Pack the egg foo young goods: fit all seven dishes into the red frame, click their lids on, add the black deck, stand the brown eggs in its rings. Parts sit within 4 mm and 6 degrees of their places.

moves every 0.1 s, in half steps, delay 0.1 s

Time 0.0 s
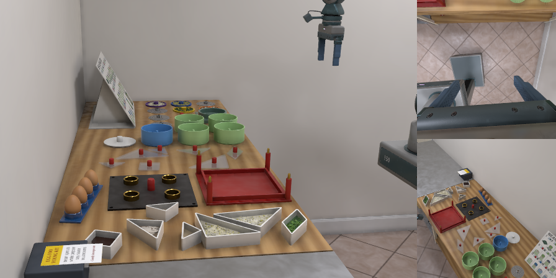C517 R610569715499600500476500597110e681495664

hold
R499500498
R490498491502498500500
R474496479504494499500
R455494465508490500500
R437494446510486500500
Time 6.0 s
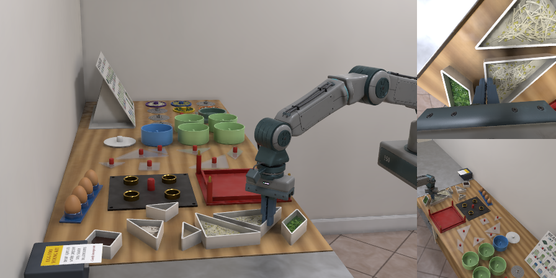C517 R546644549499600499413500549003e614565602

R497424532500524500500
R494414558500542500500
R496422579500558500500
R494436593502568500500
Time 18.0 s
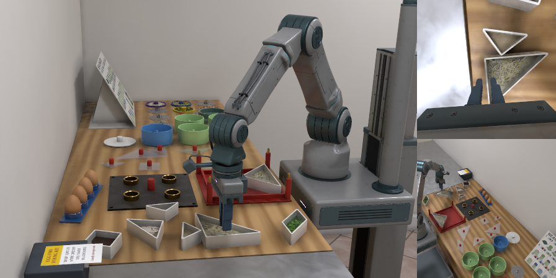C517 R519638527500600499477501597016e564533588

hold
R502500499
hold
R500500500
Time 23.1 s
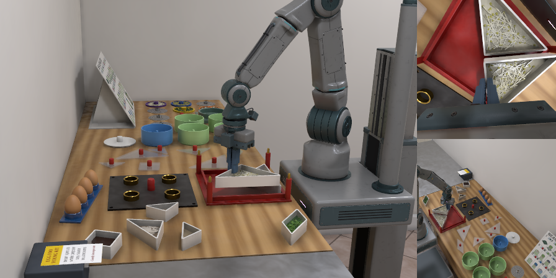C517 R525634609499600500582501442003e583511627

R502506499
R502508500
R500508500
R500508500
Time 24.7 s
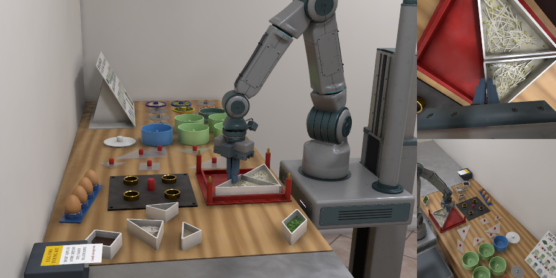C517 R525643610499600500582501442003e577514620

hold
hold
R500498500500500500500
hold
R500500500500500500513
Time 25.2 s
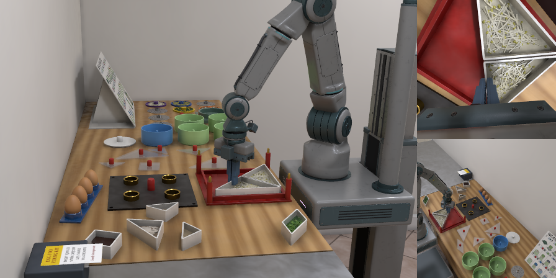C517 R525643610499600500582500442003e577514619

hold
hold
hold
hold
R500490500
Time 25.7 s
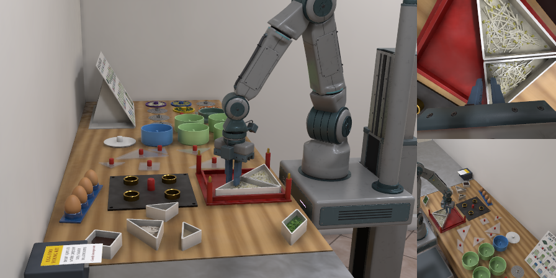C517 R525644610499600500582500442016e577514619

R500478500
R497454495
R489434487500498500500
R473432467498496501500
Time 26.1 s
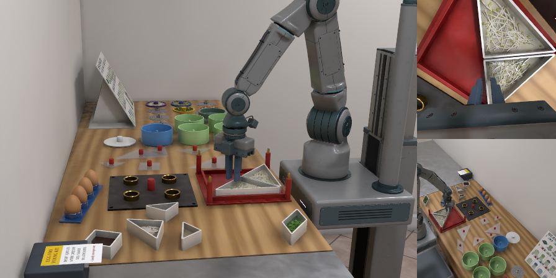C517 R525636609499600500582500443016e583511625

R458444445495494503500
R440466422495490503500
R431486410495488503500
R426498404493486504500
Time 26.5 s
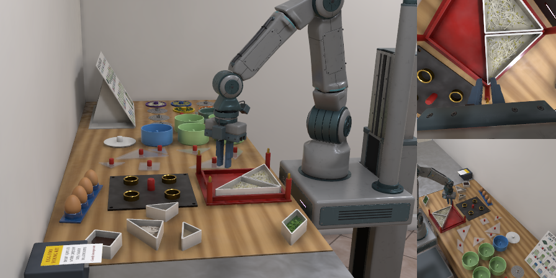C517 R514626595497600496585500448016e579513619

R426500402493486504500
R426500404493488504500
R424502404491488504500
R424500404491488504500
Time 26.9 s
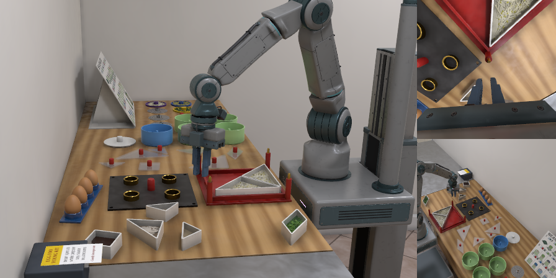C517 R498626574495600491590500456016e568521605

R426500404491488504500
R426500404491486504500
R424500404491486504500
R424502404491488504500
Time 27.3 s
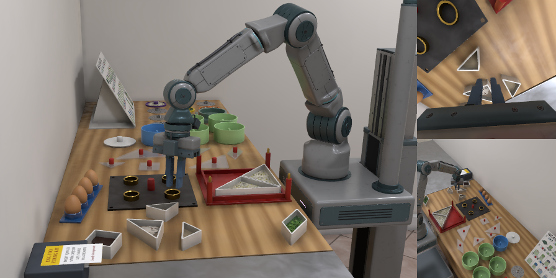C517 R482625553495599485594500466016e556532594

R425508402491488504500
R426522404491488504500
R427538407491488504500
R433546416491488502500
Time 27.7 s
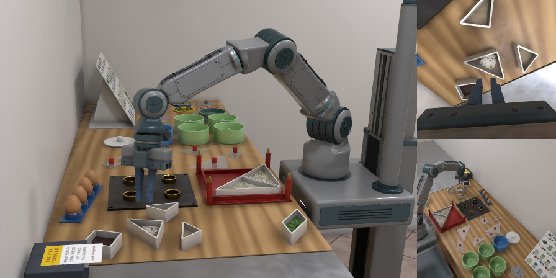C517 R466629532494598479597500474016e542552585

R444548431493492503500
R465536457495496503500
R483522477496498501500
hold
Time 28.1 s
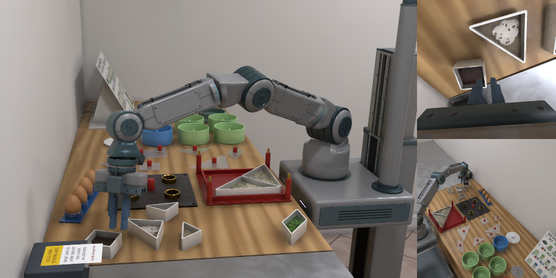C517 R457637519495597475598500480016e532570582

R496502499
R498500500500500502500
hold
hold
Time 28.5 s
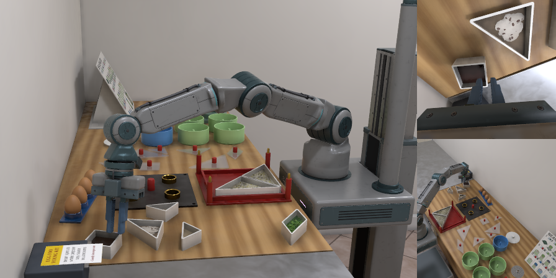C517 R456638519494596474598500480016e532570582

R501508502
R501516502500498500500
R500524500
R498528500
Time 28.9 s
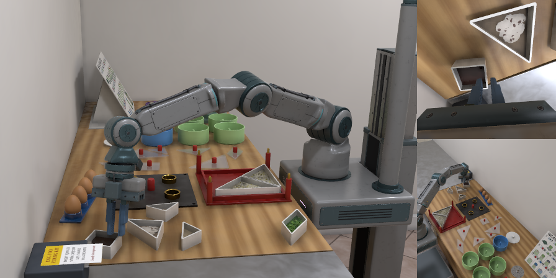C517 R456640519495596474598500481016e532571581

R500522500
R500514500
hold
R500502502500500500484
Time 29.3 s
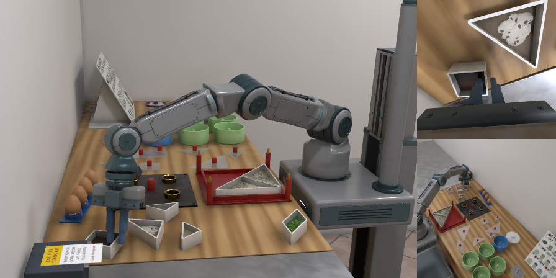C517 R456645519495596474598500481016e532572581

hold
hold
hold
R500498500
R500490500
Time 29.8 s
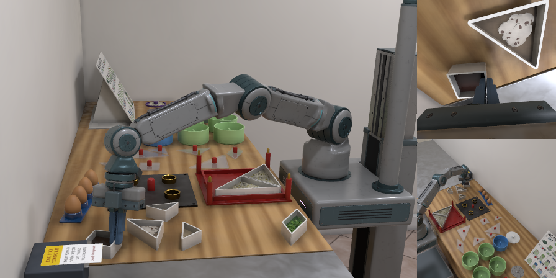C517 R456645519495596474598500481003e532572581

R501478502
R507452512500496500500
R516428526500492500500
R535414553500484500500
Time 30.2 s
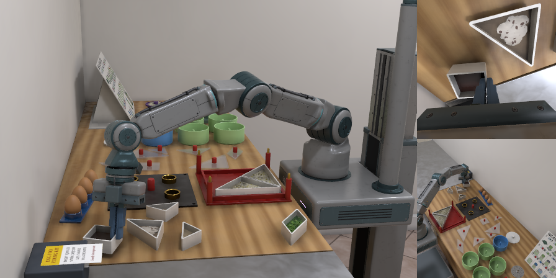C517 R457638520495596474599500483003e534564583

R550414577500476500500
R562430595500472500500
R566454602500468498500
R568478604502466499500
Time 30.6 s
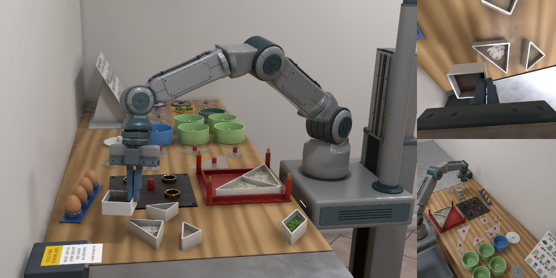C517 R468622538499596473600501501003e545540596

R568494604502466499500
R570500605500468498500
R568500604500468500500
R568500602500466500500
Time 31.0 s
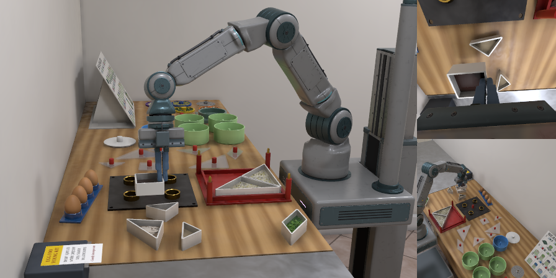C517 R483620560506596474597501525003e554526610

R568500602502466499500
R568500604502466499500
R567500606500468498500
R567500606500468498500
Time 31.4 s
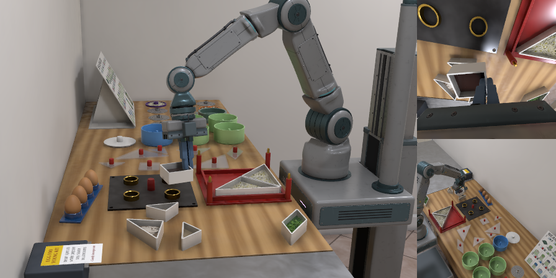C517 R498620583512597477587501549003e563517622

R565500606500468500500
R565500606500466500500
R565500606500466498500
R563510599502468499500
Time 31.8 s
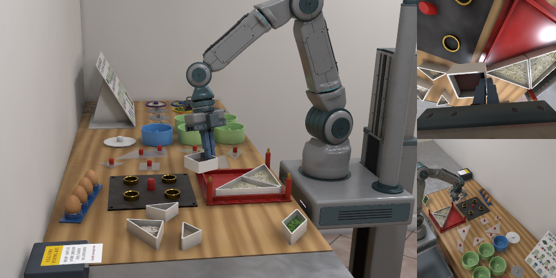C517 R512620606517597480573501568003e574512632

R559522590502472500500
R543544570500480500500
R526560545500486498500
R511552521
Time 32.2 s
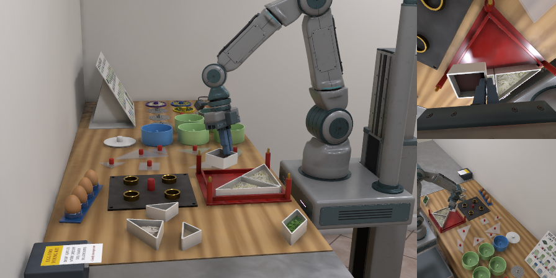C517 R523627623520597484559501580003e575512635

R504532507
R501514502
hold
hold
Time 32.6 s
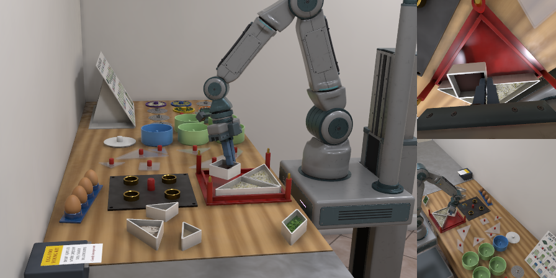C517 R524634625521597485558500582003e572513635

R500498500
hold
R498502500
R498504500
R498506500
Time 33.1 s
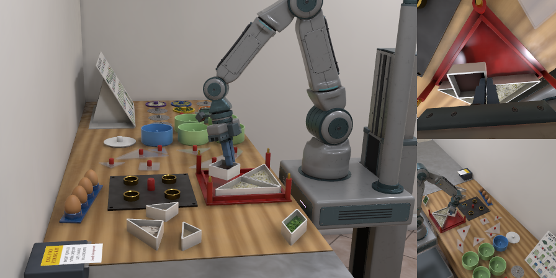C517 R524634625521597485558500582003e571513634

R500508500
R500510500
R500510500
R502508500
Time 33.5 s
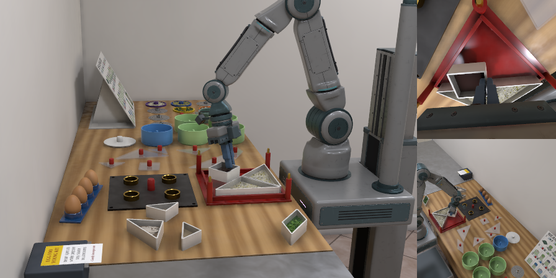C517 R524636625521597485558500582003e570514634

R502508500
R500508500
R500510500
R502510500
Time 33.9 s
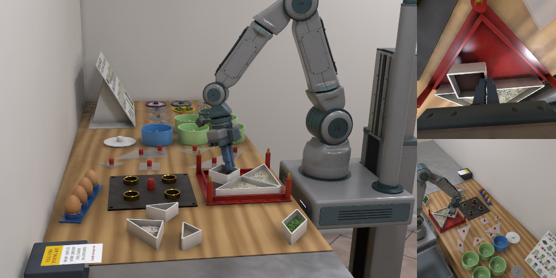C517 R524639625521597485558500581003e568514634

R502508500
R500508500
R500510500
R500510500
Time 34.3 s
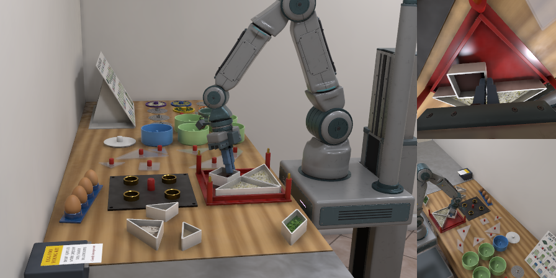C517 R524641625521597485558500582003e566515633

R500508500
R500508500
R500508500
R500506500
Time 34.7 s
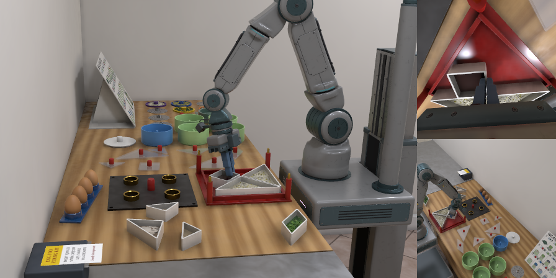C517 R524643625521597485558500581003e564515633

hold
hold
R500500500500498500513
hold
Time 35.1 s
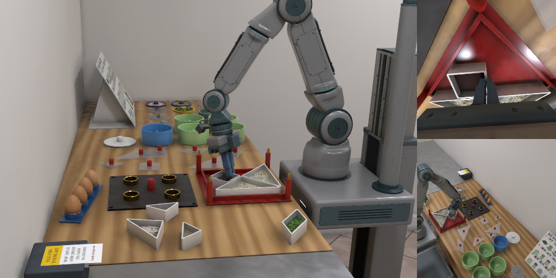C517 R524643625521597485558500582005e564516633

R500500498500500500500
hold
R500498500
R500490502
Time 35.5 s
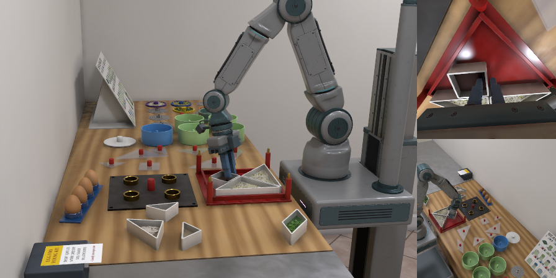C517 R524643624521597485558500582016e564516633

R498478500
R495458495500498500500
R491444488501494502500
R474456469503484505500
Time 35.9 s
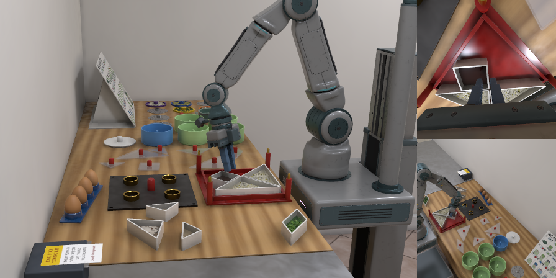C517 R523635623520597486556501583016e571513634

R457478449503474505500
R437494430504466507500
R427498417505460512500e458522451
R425500410503456513500
